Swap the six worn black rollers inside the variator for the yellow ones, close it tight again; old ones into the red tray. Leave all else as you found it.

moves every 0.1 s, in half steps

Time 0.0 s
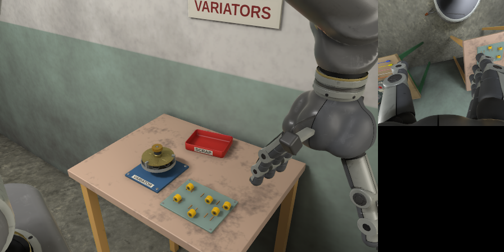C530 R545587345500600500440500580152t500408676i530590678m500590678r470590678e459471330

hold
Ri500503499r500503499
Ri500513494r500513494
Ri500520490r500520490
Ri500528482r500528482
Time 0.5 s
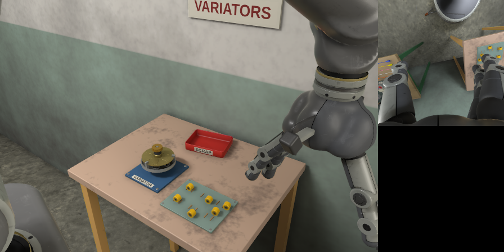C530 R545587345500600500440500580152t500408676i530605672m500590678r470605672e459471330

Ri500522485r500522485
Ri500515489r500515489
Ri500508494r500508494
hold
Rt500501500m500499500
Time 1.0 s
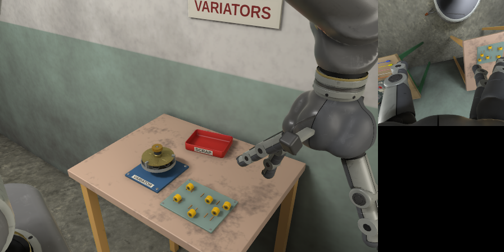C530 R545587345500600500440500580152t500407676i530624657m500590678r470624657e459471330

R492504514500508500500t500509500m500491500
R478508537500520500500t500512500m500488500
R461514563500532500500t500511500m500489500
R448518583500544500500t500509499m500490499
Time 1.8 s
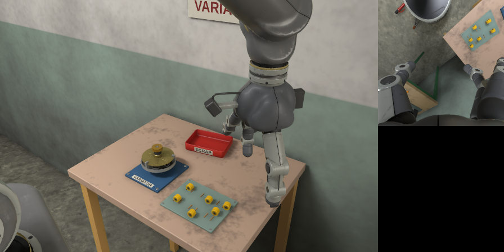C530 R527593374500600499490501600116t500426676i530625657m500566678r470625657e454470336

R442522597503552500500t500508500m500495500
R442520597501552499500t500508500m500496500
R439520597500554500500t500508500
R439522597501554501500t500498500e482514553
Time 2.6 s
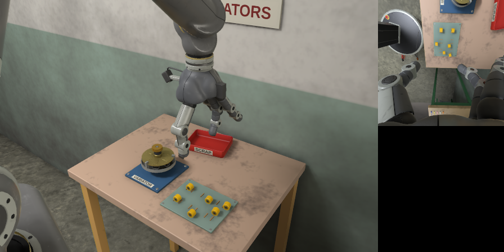C530 R501603417500600499566501575093t500437676i530622659m500554678r470622659e447477358

R441522599501552499500i500505496r500505496
R441520599503552500500i500505496r500505496
R441520596503552500500i500502498r500502498
R444522596503552500500e460544561
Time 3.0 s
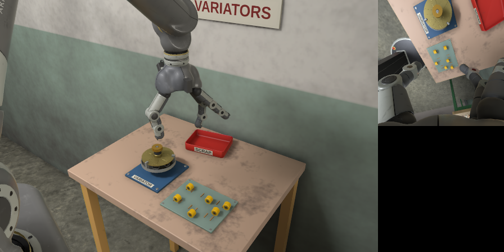C530 R488608439500600499591500542093t500440675i530625657m500557678r470625657e440485372

R442522597503552500500
R442522594500550500500i500502498r500502498
R452518579500542500500
R464514560503532500500
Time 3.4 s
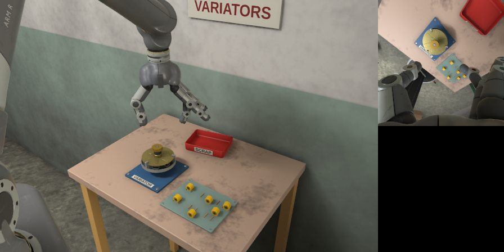C530 R476613459500600499600500506093t500441675i530622659m500557678r470622659e432496385

R478506534503520500500
R492502511
hold
hold
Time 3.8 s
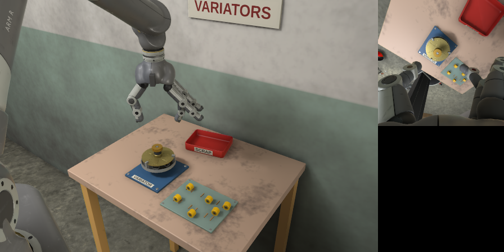C530 R473614464500600499600500497093t500441675i530622659m500557678r470622659e430499388

hold
hold
R500506500500532500500t500505500m500495500
R497512500500564500500t500512500m500488500
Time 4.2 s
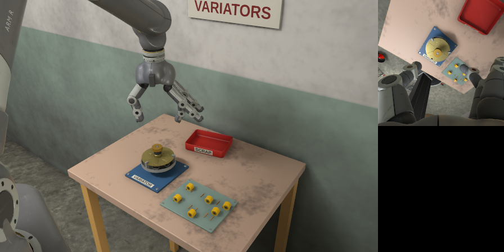C530 R473614464500600500599500487092t500441675i530622659m500556678r470622659e429500388

R496518501500584500500m500488500
R494520500500596500500t500512500m500488500
R496520499500600500500t500511500m500488500
R497520500501600499500t500511500m500488500e455532518
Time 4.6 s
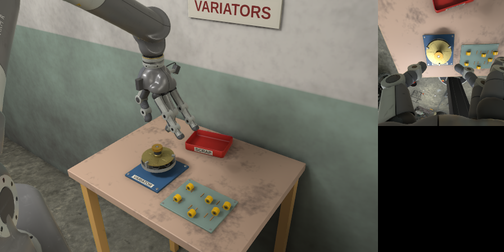C530 R472619464499600500567500426065t500454676i530622659m500542678r470622659e422505392

R497520500501598499500t500511500m500489500
R494520500500598500500t500510500m500495500
R497520500500600500500t500504500m500496500
R497520500499600499500t500500501m500499500
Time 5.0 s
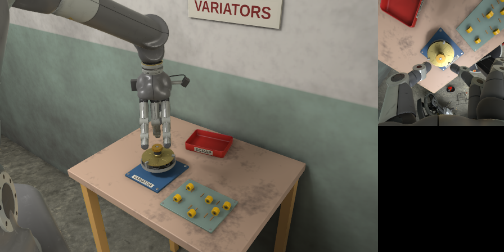C530 R471623464500600500496500400045t500465676i530622659m500533678r470622659e413513395

R494520500500598500500t500505499i500501499m500489498r500501499
R494522500500598500500t500502500i500502498m500499500r500503498
R497522497500600500500t500507498i500501499m500490497r500501499
R497520500500596500500t500500501i500504496m500504501r500503497e466552515
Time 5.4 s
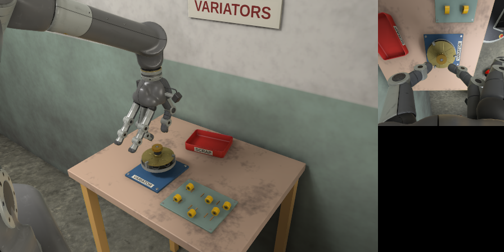C530 R470628464500600500427500431037t500467675i530621660m500527677r470623659e405523399

R497514500500572500500e466552512
R499510499500546500500t500498501e469552509
R500508497500536500500i500505496e468564510
R500506500500528500500e468574510
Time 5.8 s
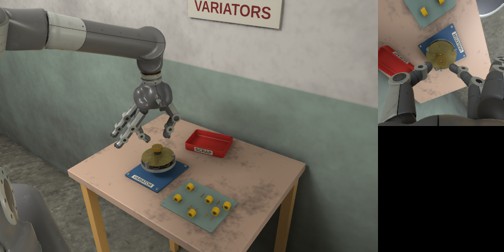C530 R470630464500600500405500469040t500467676i530622659m500530678r470625657e398535401

Ri500503497
R499502501500502500500
hold
R500500497
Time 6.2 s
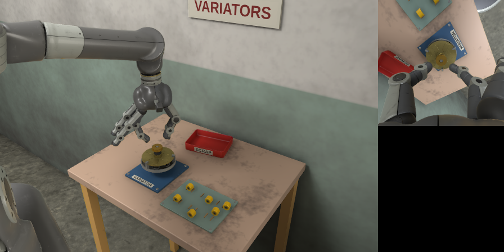C530 R469631464500600500403500475040t500467676i530625657m500530678r470625657e396541402

R499506499
R500522500e497520503
R500534500e496530504
R500536500
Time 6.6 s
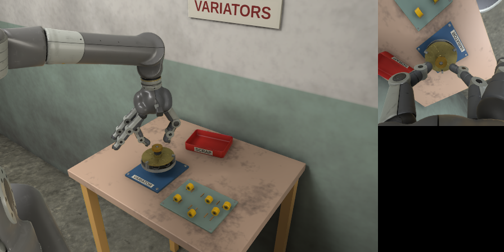C530 R469635464500600500403500475040t500467676i530625657m500530678r470625657e395545403

R500530500
R501524499
R500518500t500507500m500493500
R499510499t500503499m500497499
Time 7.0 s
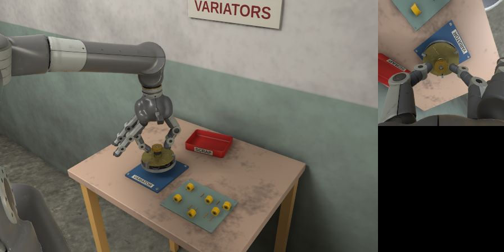C530 R469641464500600500403500475039t500467676i530625657m500530678r470625657e396548403

Rt500511497i500496504m500484495r500496504
R500500500t500505500i500500501m500495500r500500501
Rt500501500m500499500
Rt500512496i500498501m500483494r500498501
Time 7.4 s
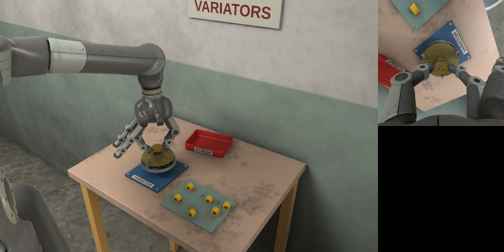C530 R469641464500600500403500475030t500472676i530624658m500525678r470624658e395548403

Rt500522491i500495505m500466484r500495504
Rt500528488i500492507m500459479r500492507
Ri500492506r500493505
Rt500527489i500492506m500460480r500494504
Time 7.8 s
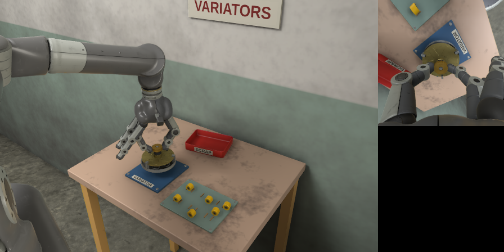C530 R469641464500600500403500475026t500474675i530616665m500523677r470614666e395548403

Ri500492505r500495503
Ri500493505r500492505
Ri500494504r500492505
R500498500500482500500i500494504r500492505
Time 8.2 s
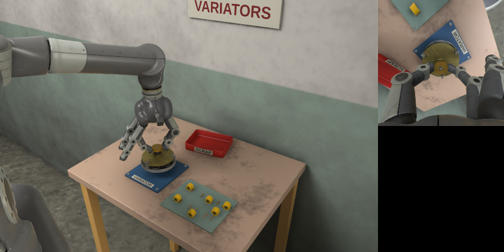C530 R469641464500600500403500475026t500474675i530608671m500523677r470606671e396548403

R501498499500440500500i500498501e504482499
R501498499500406500500
R501498499500394500500i500499500r500498501
R501498499500392500500
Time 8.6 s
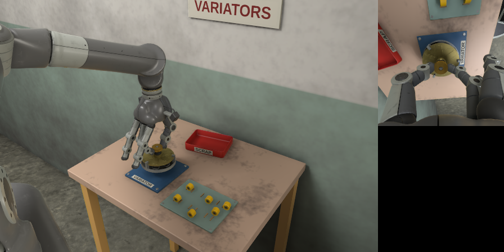C530 R469641464500600500436500423026t500474675i530605672m500523677r470601674e398541403

R501498499500392500500i500497502
R500498500500392500500i500496502r500499500
R500498500500392500500e525460494
R501498499500392500500i500499500r500498500
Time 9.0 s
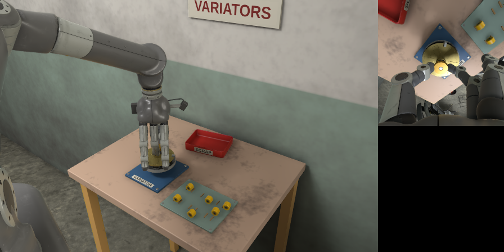C530 R469641464500600499514499401026t500474675i530600674m500523677r470599675e404531402

R500498500501392501500i500498501r500497501
R500498500501392501500i500497501r500496502
R500498500500394500500e531466494
R500498500500394500500
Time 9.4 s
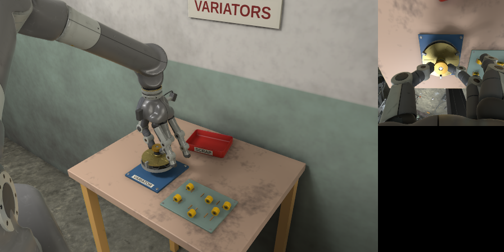C530 R469641464500600500583500444026t500474675i530597675m500523677r470596676e412523401

R500498500500392500500i500497501
R500498500501392501500
R500498500501392501500e539474491
R500498500500392500500
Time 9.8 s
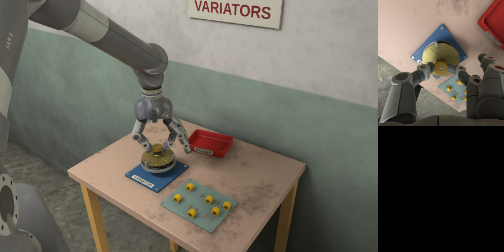C530 R469641464500600500597500524026t500474675i530595676m500523677r470595676e421516399

R500498500500392500500
R500498500500394500500
R500498500500394500500
R500498500499392501500
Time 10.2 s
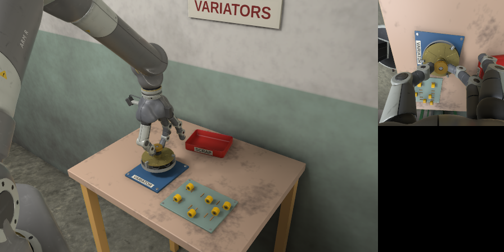C530 R469641464500600500548499588026t500474675i530595676m500523677r470595677e430511396

R500498500499392501500e538488492
R500498500500394500500
R500498500500394500500
R500498500500392500500
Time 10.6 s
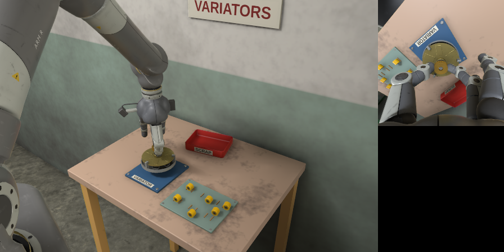C530 R469641464500600500467500594026t500474675i530595676m500523677r470595677e440509394

R500498500500392500500
R500498500500394500500
R500498500500392500500e534498491
R500498500500392500500
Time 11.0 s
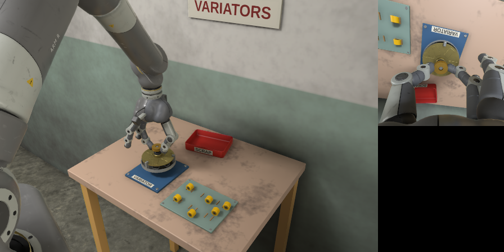C530 R469641464500600500408500538026t500474675i530595676m500523677r470595677e448507392

R500498500500394500500
R500498500500394500500
R500498500500392500500
R501498499500396500500t500517494m500474490
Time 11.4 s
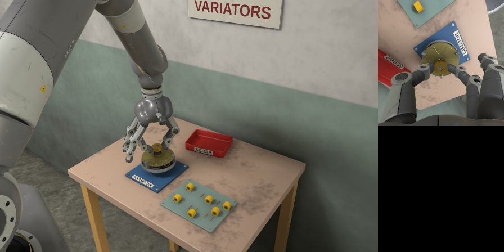C530 R469641464500600500409500458026t500474675i530595676m500523677r470595677e457508390

R501498499500404500500t500503499m500495499e525504494
R500498500500424500500t500499500m500501500
R500500500500460500500t500497500m500502500
Rt500497500m500502500
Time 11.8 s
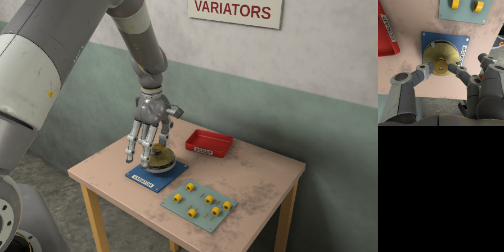C530 R469641464500600500445500416031t500472675i530595676m500526678r470595677e462509389

hold
Rt500498500
R500500497500518500500t500499500
R501500499500560500500
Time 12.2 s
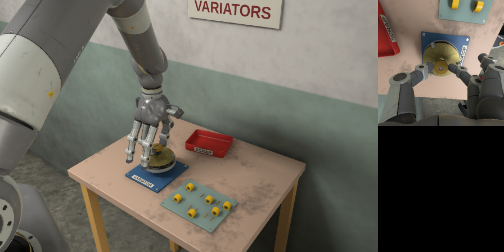C530 R469641464500600500441500419034t500470675i530595676m500527678r470595677e462508389

R500500500500596500500i500509496m500501500r500508496
R497498500500608500500t500499500i500516491m500502500r500517491
R500498500499608499500i500516491r500517490
R500500500499606499500t500498500i500516490m500502500r500515490e458498512
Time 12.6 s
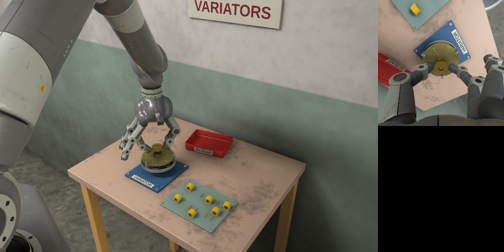C530 R469641464500600500401500484036t500469675i530607670m500529678r470609670e455507391

R500502500500606500500i500513491r500511492
R500500500500608500500i500511491r500511491
R501500499500608500500i500508494m500501500r500508493
R500500500500606500500r500505495e454504511
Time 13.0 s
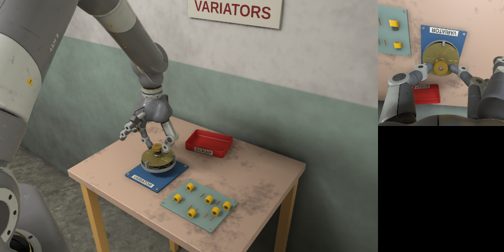C530 R469641464500600500422500563039t500468675i530621660m500530678r470621660e446508393

R500500500500608500500i500503497r500503497
R500498500500608500500i500501499
R501498499500606500500r500501499
R501500499500606500500
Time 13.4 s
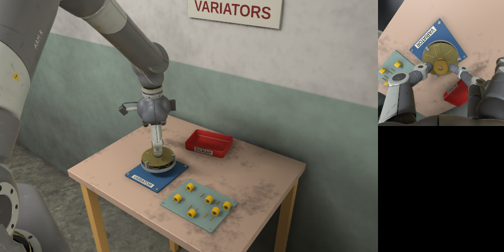C530 R470641464500600500494500600039t500468675i530624657m500530678r470624657e437509395

R499502499499606499500r500501500
R499500499499608499500e452518512
R500498500500608500500
R500500500500606500500
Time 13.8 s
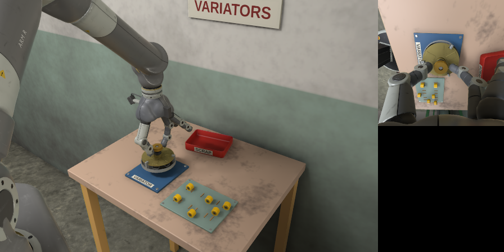C530 R469641464500600500570500571040t500468675i530625657m500530678r470625656e427513397

R501500499500606500500
R500500500501606499500e452526509
R500500500501608499500
R499502499500608500500
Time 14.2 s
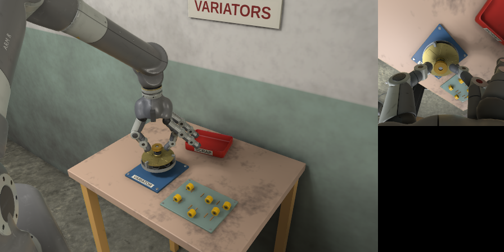C530 R469641464500600500600500496040t500468675i530625657m500530678r470625657e418518399

R501500499500606500500
R501500499500606500500
R499500499500606500500e459538508
R500500500500606500500
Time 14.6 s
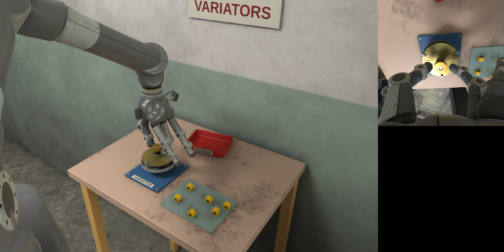C530 R469641464500600500564500423040t500468675i530625657m500530678r470625657e409525401

R500500500500608500500
R500500500500608500500
R500502500500606500500
R500502500500606500500e470546505
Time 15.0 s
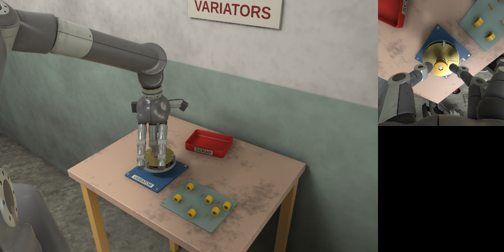C530 R469641464500600500486500401040t500468675i530625657m500530678r470625657e402534402

R501500499500606500500
R500500500500606500500
R500500500500604500500t500504500m500496500e477550503
R500500500500596500500
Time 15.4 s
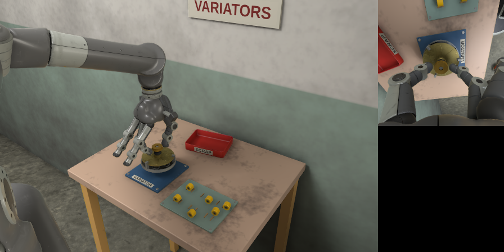C530 R469641464500600500418500443039t500468675i530625657m500530678r470625657e397544403

R500500500500576500500m500496500
R500500500500540500500t500504500m500496500
R501500499500492500500m500496500
R500500497500440500500t500504500m500501500
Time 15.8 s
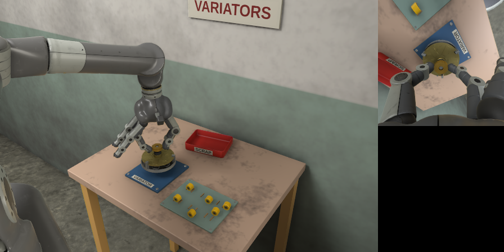C530 R469641464500600500405500470031t500472675i530625657m500526678r470625657e395548403

R501500499500404500500t500507498i500498502m500488496r500499501
R500500500500392500500t500517494i500493506m500472489r500495504
R500500500500392500500t500527488m500458479r500491507e521460498
R500498500500392500500i500492506m500459479r500492507
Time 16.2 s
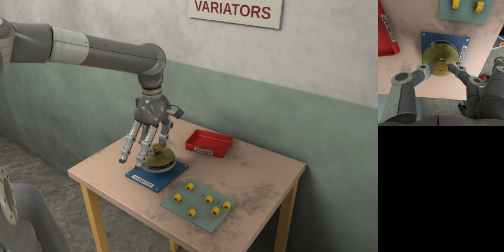C530 R469641464500600500453500412027t500474675i530620661m500524677r470620661e399539403

R500498500500392500500t500528488i500492506m500459479r500492506
R500498500500392500500i500492506r500492506
R500498500500392500500i500492505r500492506
R500498500500394500500i500492505r500492505
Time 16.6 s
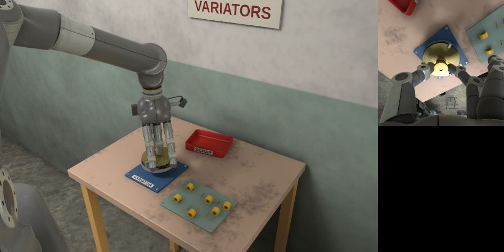C530 R469641464500600500535500406026t500474675i530611668m500524677r470611668e406529402

R500498500500392500500i500492505r500493504e530464492
R501498499500392500500i500492505r500497502
R501498499500394500500i500492505r500496502
R501498499500392500500i500494503r500495502
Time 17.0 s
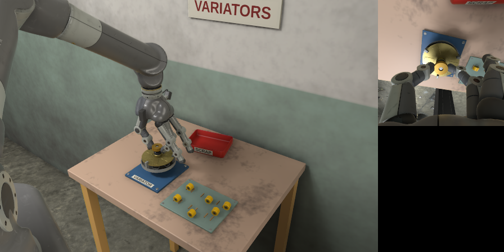C530 R469641464500600500593500462026t500474675i530601674m500524677r470605672e414521400

R501498499501392501500r500497501e538470492
R501498499501394501500r500496502
R500498500500394500500i500497501r500495502
R500498500500392500500
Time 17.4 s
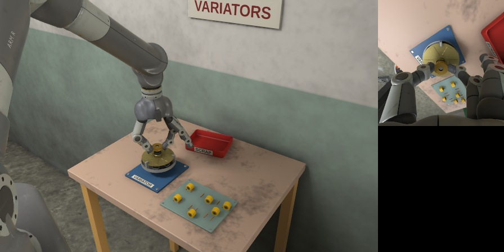C530 R469641464500600500590500543026t500474675i530597675m500524677r470599674e423514398

R500498500500392500500
R501498499500392500500r500498501
R500498500499392501500e539486491
R500498500499394501500
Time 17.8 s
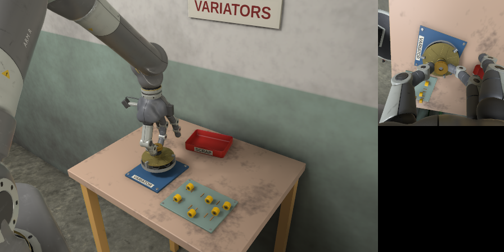C530 R469641464500600500528500596026t500474675i530595676m500524677r470595676e432510396

R500498500500394500500
R500498500500392500500
R500498500500392500500
R501498501500394500500e537496491
